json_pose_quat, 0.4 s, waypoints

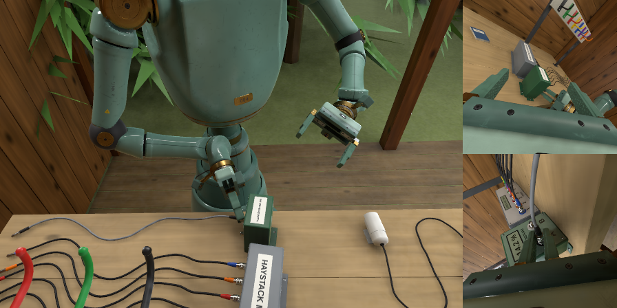R 378 -147 47, 93 -15 -32, -29 23 -93, 14. L 395 75 193, 45 -89 -12, -79 -45 41, 110. Base. Camera 792 -362 694, -66 32 -68, 48 88 -5
{"right": {"position": [0.378, -0.147, 0.047], "rotation": [0.416, -0.470, 0.664, -0.405], "gripper": 0.014}, "left": {"position": [0.395, 0.075, 0.193], "rotation": [0.460, 0.705, -0.249, 0.478], "gripper": 0.110}, "base": [0.000, 0.000, 0.000]}

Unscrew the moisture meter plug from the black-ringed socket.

{"right": {"position": [0.380, -0.148, 0.047], "rotation": [0.356, -0.470, 0.775, -0.229], "gripper": 0.026}, "left": {"position": [0.394, 0.074, 0.194]}}
